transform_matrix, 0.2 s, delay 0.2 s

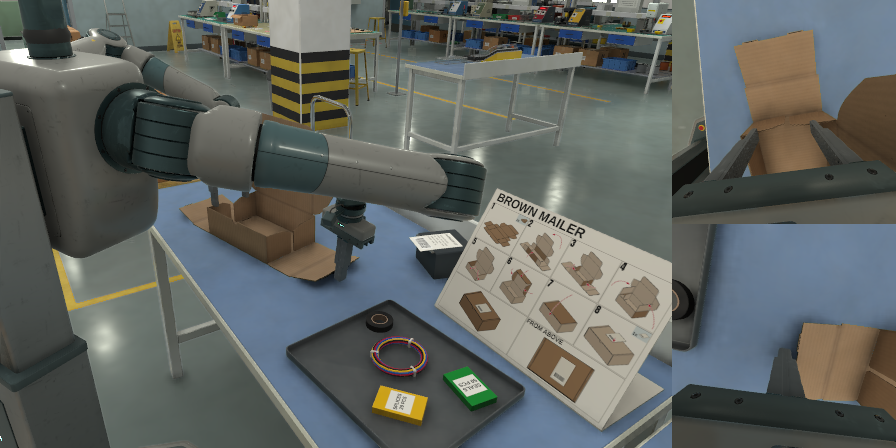R 508 -258 24, 2 13 -99, 18 97 14, 0. L 600 184 92, -1 1 -100, 98 -21 -1, 95. Base. Camera -416 -827 684, 76 48 -43, 54 -84 1
right matrix: -0.983 0.183 0.023 0.508 0.185 0.974 0.133 -0.258 0.002 0.135 -0.991 0.024; gripper: 0.000
left matrix: 0.214 0.977 -0.013 0.600 0.977 -0.214 0.005 0.184 0.002 -0.013 -1.000 0.092; gripper: 0.095
base: 0.000 0.000 0.000

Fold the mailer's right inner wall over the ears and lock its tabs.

right matrix: -0.983 0.174 0.059 0.513 0.183 0.924 0.337 -0.244 0.004 0.342 -0.940 0.031
left matrix: 0.213 0.976 -0.033 0.601 0.977 -0.213 0.005 0.184 -0.002 -0.034 -0.999 0.081; gripper: 0.096
